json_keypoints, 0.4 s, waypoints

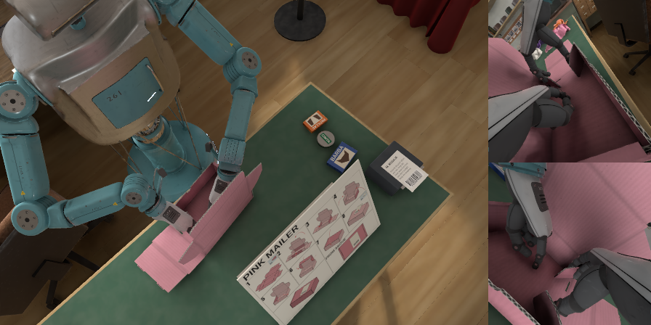R 522 -136 859, 7 1 -100, 98 19 7, 67, tips 15 11 126, 22 98 125, 0 87 125. L 517 1 816, -4 8 -100, -38 92 8, 0, tips 32 -78 95, 29 -111 121, 5 -41 64. Base. Camera 876 -110 1949, -33 20 -92, 68 73 -9
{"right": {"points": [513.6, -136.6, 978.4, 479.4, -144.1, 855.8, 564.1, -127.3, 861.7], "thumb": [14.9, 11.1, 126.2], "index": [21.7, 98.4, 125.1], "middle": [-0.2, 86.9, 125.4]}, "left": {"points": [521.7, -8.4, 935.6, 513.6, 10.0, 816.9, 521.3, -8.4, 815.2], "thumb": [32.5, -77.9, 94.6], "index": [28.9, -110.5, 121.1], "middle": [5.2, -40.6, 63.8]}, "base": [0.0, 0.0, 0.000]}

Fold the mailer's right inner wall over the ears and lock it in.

{"right": {"points": [510.4, -126.1, 978.4, 473.7, -134.7, 855.5, 563.5, -114.3, 861.9], "thumb": [15.7, 3.4, 124.8], "index": [21.3, 91.4, 125.7], "middle": [4.0, 91.5, 125.0]}, "left": {"points": [521.0, -11.7, 925.5, 511.3, 11.7, 807.8, 519.0, -6.5, 805.2], "thumb": [32.7, -77.6, 94.9], "index": [26.9, -111.7, 121.1], "middle": [6.0, -40.1, 63.9]}, "base": [-0.4, 0.2, 0.000]}
